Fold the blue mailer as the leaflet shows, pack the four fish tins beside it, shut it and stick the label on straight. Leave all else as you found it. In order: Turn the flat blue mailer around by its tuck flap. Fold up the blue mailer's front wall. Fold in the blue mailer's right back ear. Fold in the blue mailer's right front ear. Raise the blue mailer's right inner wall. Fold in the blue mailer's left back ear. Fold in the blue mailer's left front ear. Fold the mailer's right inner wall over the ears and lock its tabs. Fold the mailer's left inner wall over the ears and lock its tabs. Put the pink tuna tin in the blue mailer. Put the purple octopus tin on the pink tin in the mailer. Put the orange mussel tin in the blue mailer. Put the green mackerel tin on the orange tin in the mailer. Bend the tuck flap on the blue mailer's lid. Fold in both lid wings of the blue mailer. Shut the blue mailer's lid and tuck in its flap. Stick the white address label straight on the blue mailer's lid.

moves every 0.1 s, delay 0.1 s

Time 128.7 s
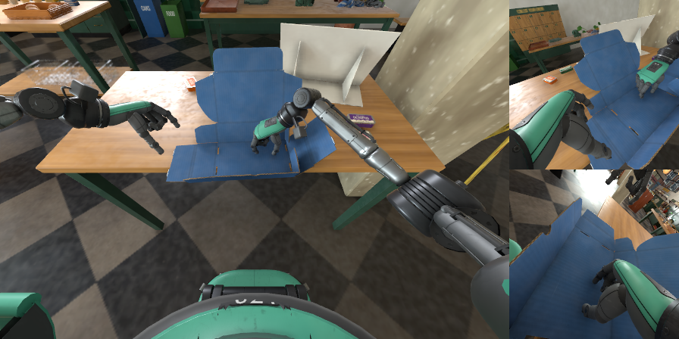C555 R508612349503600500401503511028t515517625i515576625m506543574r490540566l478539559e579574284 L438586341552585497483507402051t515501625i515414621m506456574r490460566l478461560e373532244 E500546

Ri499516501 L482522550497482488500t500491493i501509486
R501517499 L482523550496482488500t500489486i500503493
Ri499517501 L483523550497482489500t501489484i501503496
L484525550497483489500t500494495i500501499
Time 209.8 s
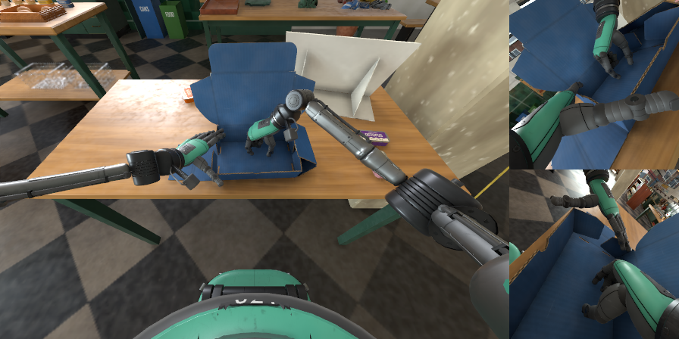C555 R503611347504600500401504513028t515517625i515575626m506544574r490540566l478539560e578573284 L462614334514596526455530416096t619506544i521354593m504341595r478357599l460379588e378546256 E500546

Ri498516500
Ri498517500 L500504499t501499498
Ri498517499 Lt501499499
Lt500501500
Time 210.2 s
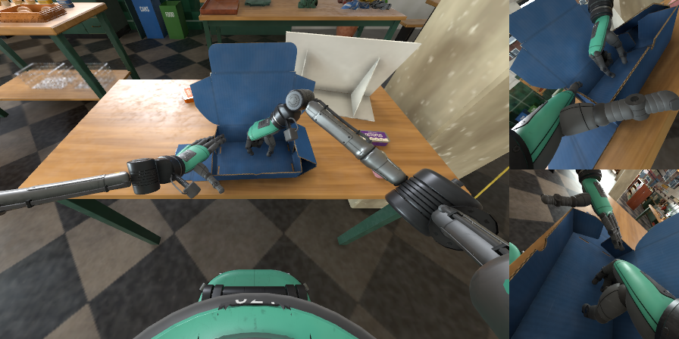C555 R503611347504600500401504513028t515517625i515575626m506544574r490540566l478539560e578573284 L463615331514596526455530415096t620504544i520354592m505342596r477357599l460379588e378547255 E500546

Ri498518499 L500504501
L500505505e502499505
L499506510e503498508
Ri498518500 L499506514
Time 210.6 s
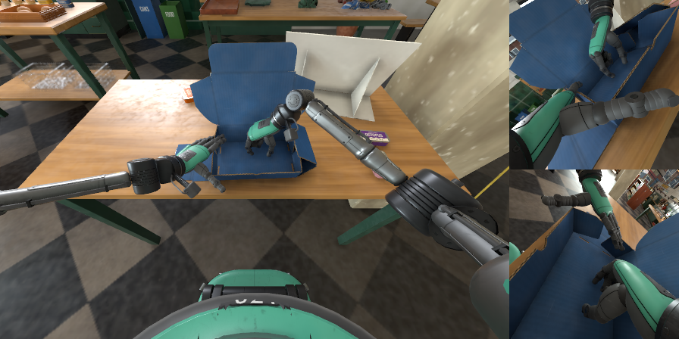C555 R503612347504600500401504513028t515517625i515576625m506544574r490540566l478539560e578573284 L463615332514596526455529415096t620503546i520354592m505342596r477357599l460379588e378546257 E500546

L499506514t498505499
L500508510
L501508504t498505501
L501508499t500501497
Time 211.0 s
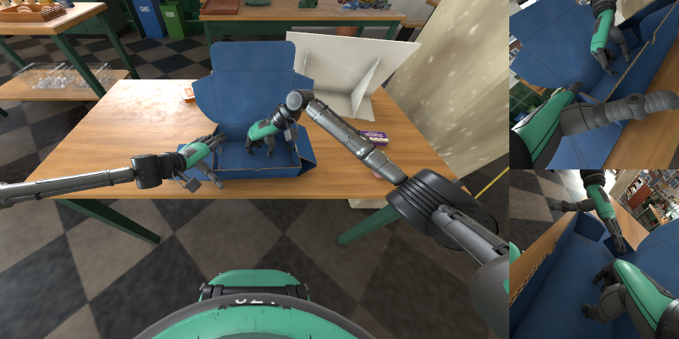C555 R503611347504600500401504513028t515517625i515576625m506544574r490540566l478539560e578573284 L462617335514595526455530416096t618507544i521354593m505342596r475357598l460379588e379547258 E500546

Ri498519500 L501508497t501499498r503501501
L501507498m500500499r503502502
hold
Lt500500502m500502502
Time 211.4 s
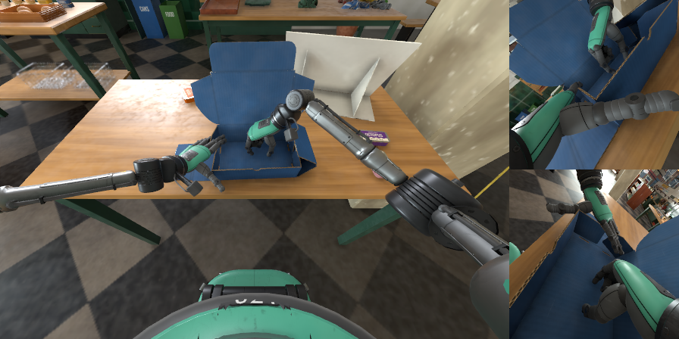C555 R503611347504600500401504513028t515517625i515576625m506544574r490540566l478539560e578573284 L462619334514595526456530415096t619506543i521354593m505343597r475357598l460379588e379548258 E500546

Ri498519500 Lt500500503m500499499
Lt499500504m499497496
L500495502t499503501m499495493
Ri498520500 L500481502t499504497m499498497r503502502
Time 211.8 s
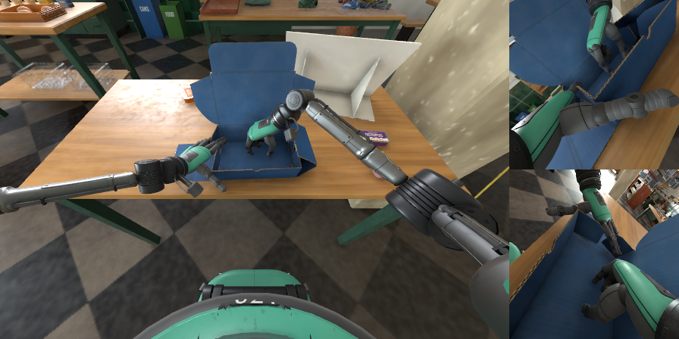C555 R503611347504600500401504513028t515517625i515576625m506544574r490540566l478539560e578573284 L462619334514596526456530415096t619503548i521354593m505343597r475357598l460379588e379548258 E500546

L499469505t500502496m500501501r503501501
R500513500i498520499 L499465511t500503496m500502503r502498498
L497470520t500501497m500501502r502499499
L495478529t500501499
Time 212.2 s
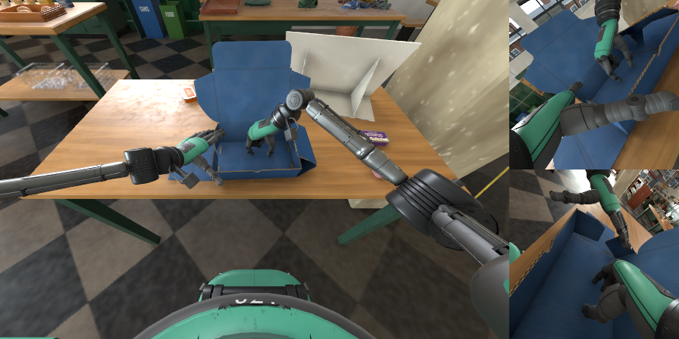C555 R503611347504600501401504513028t515517625i515577626m506544574r490540566l478539560e578573284 L462607336513596526455529416096t619505545i521354593m505344599r477358599l460379588e378542258 E500546

L495486529
Ri498520499 L497494518t500500501
hold
hold
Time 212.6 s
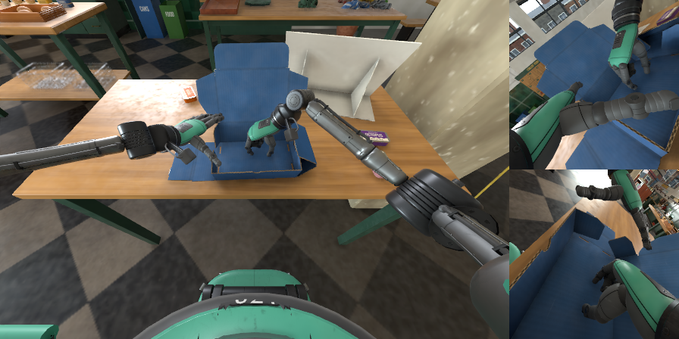C555 R503611347504600500401504513028t515517625i515577625m506544574r490540566l478539560e578573284 L461602344513596526455529416096t619505545i521354593m505344599r478359600l460379588e379541261 E500546

hold
hold
L498502502
hold
L498502502
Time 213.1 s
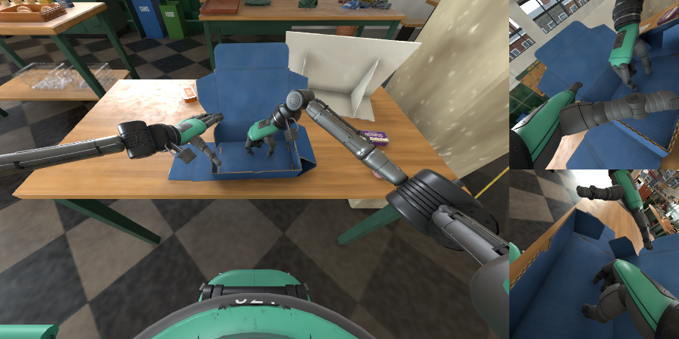C555 R503612347504600500401504513029t515517625i515577625m506544574r490540566l478539560e578573284 L461602344513596526455529416096t619505545i521354593m505344599r478359600l460379588e379541260 E500546

hold
Ri498520500
hold
L499503502
L499508502
L499515503
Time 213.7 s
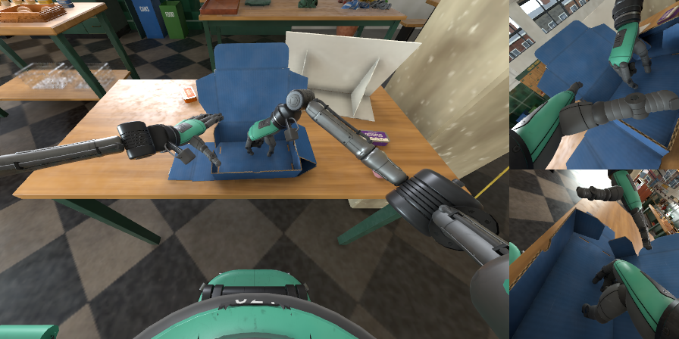C555 R503611347504600501401504513029t515517625i515577626m506544574r490540566l478539560e578573284 L461603344513596526455529416096t619505545i521354593m505344599r478359600l460379588e379541261 E500546

L499519503
L500519501
L500516497
L500514492
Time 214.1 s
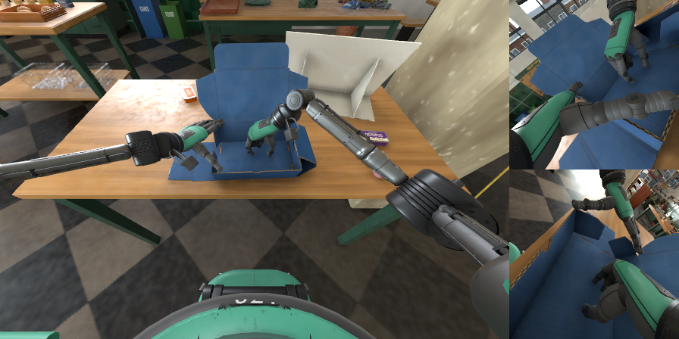C555 R503611347504600500401504513028t515517625i515577626m506544574r490540566l478539560e578573284 L461610344513596526455529416096t619505545i521354593m505344599r478359600l460379588e380544261 E500546

L500512488e498502495
L500513487
Ri498520499 L500514488
L500516488
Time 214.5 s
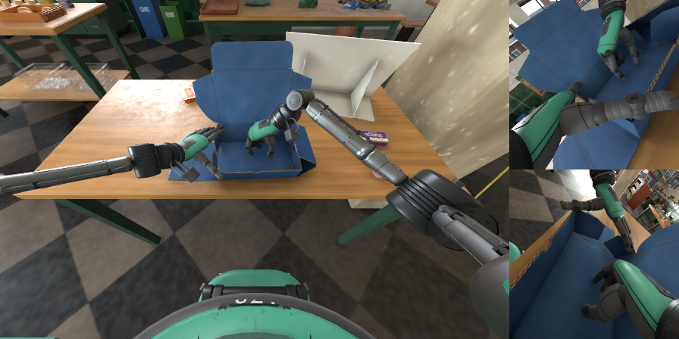C555 R503612347504600501401504513029t515517625i515577626m506544574r490540566l478539560e578574284 L461613339514595527455530416096t619505544i521354593m505342597r478359600l460379588e379546259 E500546

L499516489t499502500
Ri498520498 L499516491t498504504
L499514495t496506509
Lt496506512
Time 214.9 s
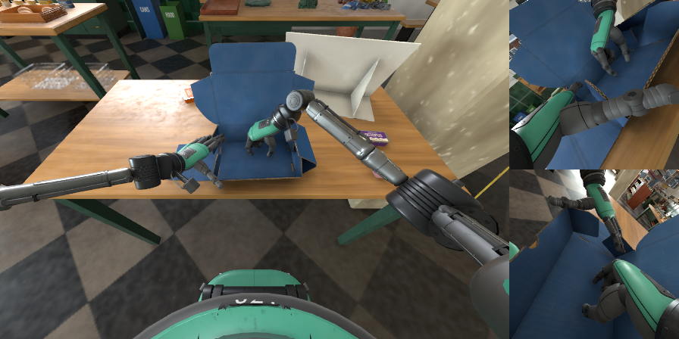C554 R503612347505600501401504513029t515517625i515577625m506544574r490540566l478539560e578574284 L462617334515596525455529416096t620504538i521354593m505344599r477358599l460379588e378547257 E500546

Lt497504511
Ri499519500 Lt499501508m500500499r502501501
Lt499500508r502501502
Lt499501509m499500500r502500501
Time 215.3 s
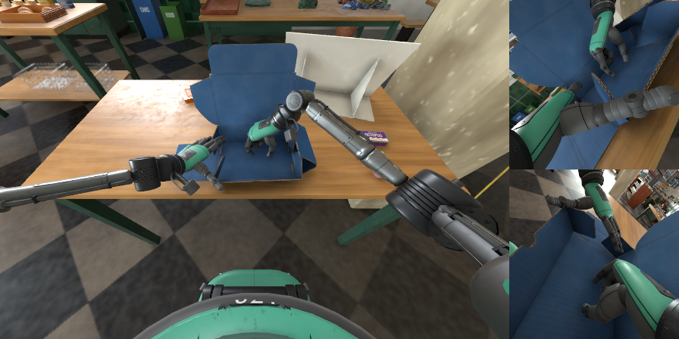C555 R503612347505600501401504513029t515517625i515578625m506544574r490540566l478539560e578574284 L462617333515596525455529416096t620503539i521354593m506344599r477359599l460379588e378547257 E500546

L498493503
Ri499519500 L498474502501500502500
L500467500503506500500t497510502
L501473496504515498500t498507498
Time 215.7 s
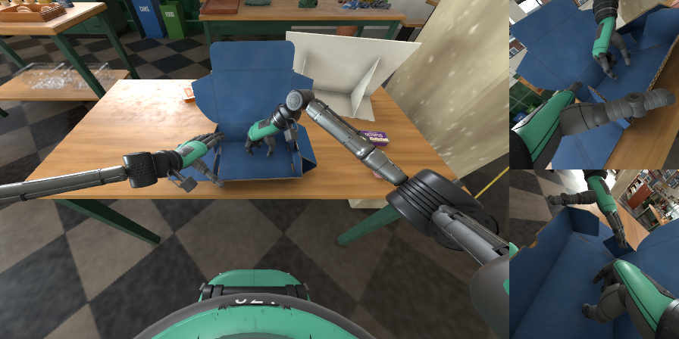C555 R503612347504600500401504513029t515517625i516577625m506544574r490540566l478539560e578573284 L462609333515595526453530417096t619501551i521354593m505344599r478358600l460379588e377543254 E500546

Ri498519500 L501487495504521497500t499506497
L501494496504523496500
L502499498504520495500
L501500501503514496500
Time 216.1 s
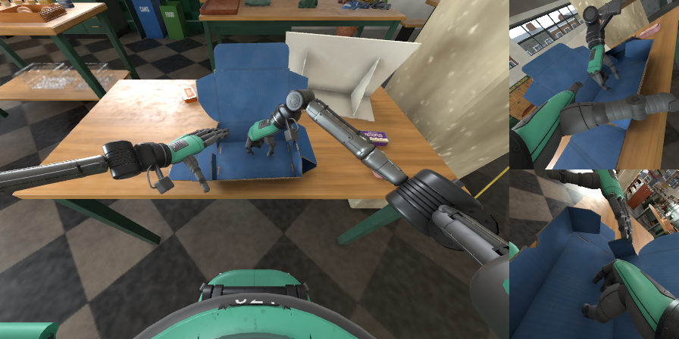C555 R503612347504600501401504513029t515517625i515577625m506544574r490540566l478539560e578574284 L463605330526593525434536434096t618505549i521354593m505344599r478358600l460379588e375539252 E500546

L502501502502509497500
Ri498519500 L501501502502508498500e511464522
Re499499502 L499501502502508499500e509472517
L497502501501509499500e506488508
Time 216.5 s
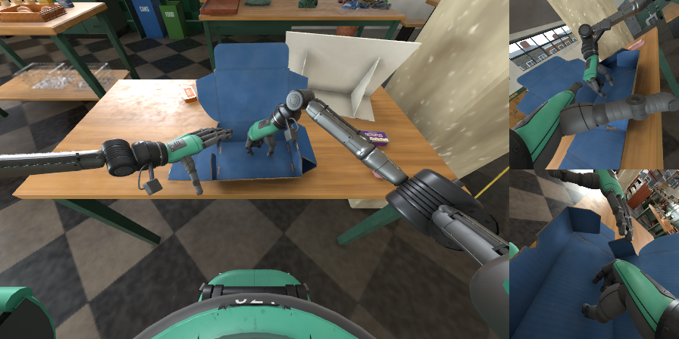C555 R503611347504600500401504513028t515517625i515577626m506544574r490540566l478539560e578573284 L464604330533591525427542446096t618505549i521354593m505344599r478358600l460379588e378525259 E500546

L499504499501513498500e504497507
L501505497503519497500e506498511
L502507497504523496500e509501517
Ri501507499 L502505498504524496500e508505515
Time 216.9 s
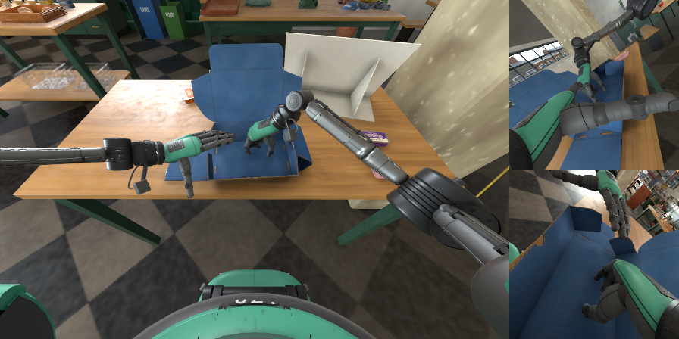C555 R503612347504600501401504513034t515517625i513588626m506544574r490540566l478539560e579573284 L465606329541589522419546463096t618505549i521354593m505344599r478358600l460379588e380525262 E500546

Ri501504500 L502505497504524496500e508511515
Ri501501500 L502503498504523496500e509513515
Ri501498500 L501504498502517497500
Ri501497500
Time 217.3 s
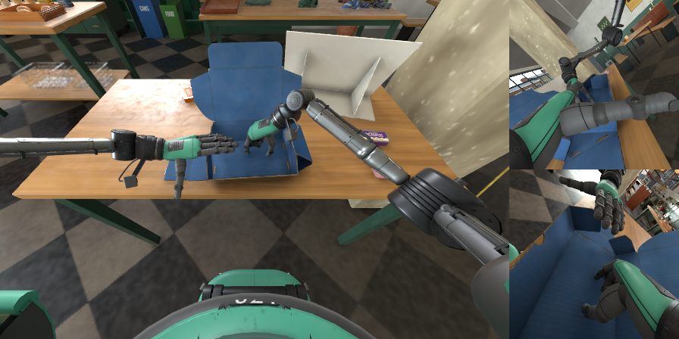C555 R503612347503600501401503513034t515517625i514587626m506544574r490540566l478539560e579573284 L466607327551585511415552495096t618505549i521354593m505344599r478358600l460379588e384529269 E500546

Ri501495500
Ri502494501
Ri502492501
Ri502490501
Ri502489500
Ri503488500 L502500501
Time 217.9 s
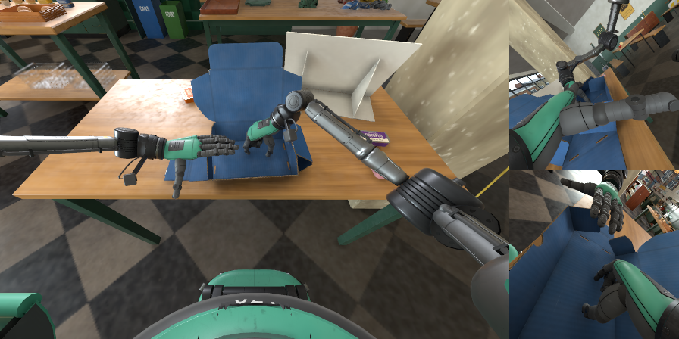C555 R502612347503600501401503514033t515517625i514585625m506544574r490540566l478539560e579573284 L466607327552585510415552496096t618505549i521354593m505344599r478358600l460379588e384529269 E500546

Ri503487500
Ri503486500
Ri503484500
Ri503483499
Ri503482499
Ri503481498
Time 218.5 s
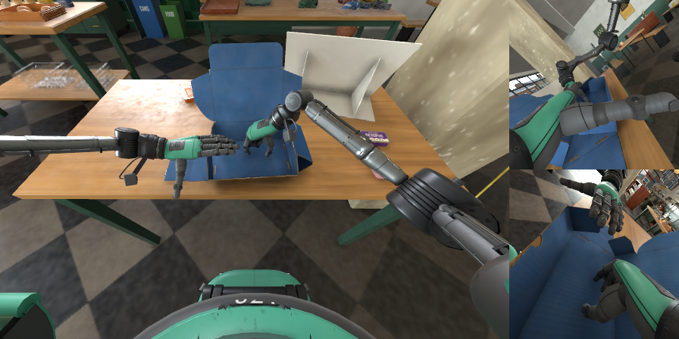C555 R502612347503600501401503514031t515517625i514582626m506544574r490540566l478539560e579573284 L467607327552585510415552496096t618505549i521354593m505344599r478358600l460379588e384529269 E500546

Ri503481498
Ri503481498
L498503503
Ri500499501 L494507505501499499500e496511495
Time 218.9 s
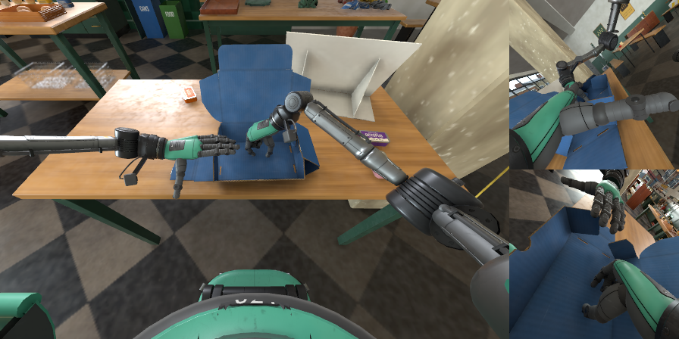C555 R502612347504600501401504513022t515517625i517564623m506544574r490540566l478539560e579573284 L467607327552585510415552496096t618505549i521354593m505344599r478358600l460379588e384529269 E500546

Ri500503502 L490511506501498499500e496516495
Ri499505502 L489512505500497500500e495516493
Ri499508503 L492511507500498500500e499513498
Ri499511503 L496513507e502513502
